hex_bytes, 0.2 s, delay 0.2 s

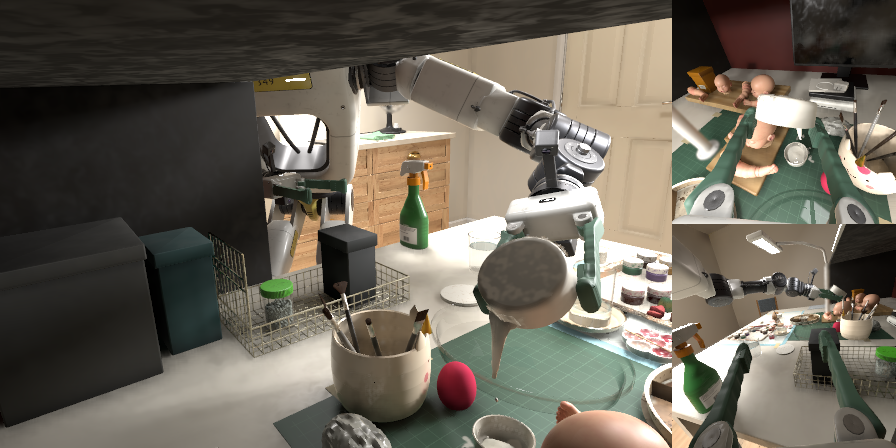R -35 194 972, 77 0 -63, -63 0 -77, 106. L 188 196 410, -49 32 -81, -77 27 58, 82. Camera 377, -1 27 96, 100 5 0

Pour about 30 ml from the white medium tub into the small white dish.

8008007FF80080080024744892496E8477DC809708
